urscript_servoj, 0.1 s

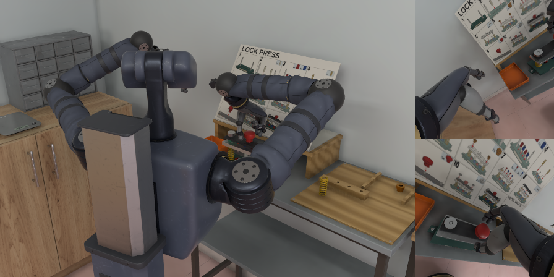R joints 116 20 -98 107 -100 99 -67, 505 -52 944, 0 1 -100, 87 -50 -1, 58, tips 15 10 124, 24 83 125, 6 83 125, -10 41 66, -22 39 60. L joints 111 61 -76 107 90 -85 31, 513 249 1042, 0 0 -100, -96 30 0, 96, tips 15 12 123, 24 -105 124, 6 -106 125, -10 -40 66, -22 -39 59. Torso joints 526. Base. Camera -777 -562 1561, 81 42 -42, 46 -89 -1
servoj([2.0293, 0.3472, -1.7178, 1.8627, -1.7397, 1.7226, -1.1727]) # right
rq_move(101) # right
set_thumb([0.015, 0.010, 0.124]) # right
set_index([0.024, 0.083, 0.125]) # right
set_middle([0.006, 0.083, 0.125]) # right
set_ring([-0.010, 0.041, 0.066]) # right
set_little([-0.022, 0.039, 0.060]) # right
servoj([1.9290, 1.0593, -1.3346, 1.8702, 1.5753, -1.4832, 0.5494]) # left
rq_move(0) # left
set_thumb([0.015, 0.012, 0.123]) # left
set_index([0.024, -0.105, 0.124]) # left
set_middle([0.006, -0.106, 0.125]) # left
set_ring([-0.010, -0.040, 0.066]) # left
set_little([-0.022, -0.039, 0.059]) # left
set_torso([0.526])
set_base([0.000, 0.000, 0.0000])

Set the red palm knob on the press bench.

servoj([2.1281, 0.1891, -1.8663, 1.6832, -1.5014, 1.8109, -0.8204]) # right
set_middle([0.007, 0.083, 0.125]) # right
set_ring([-0.009, 0.041, 0.066]) # right
servoj([1.9298, 1.0570, -1.3349, 1.8707, 1.5745, -1.4843, 0.5520]) # left
set_index([0.024, -0.106, 0.124]) # left
set_middle([0.005, -0.106, 0.125]) # left
set_little([-0.022, -0.038, 0.060]) # left
set_base([0.000, 0.000, -0.0005])
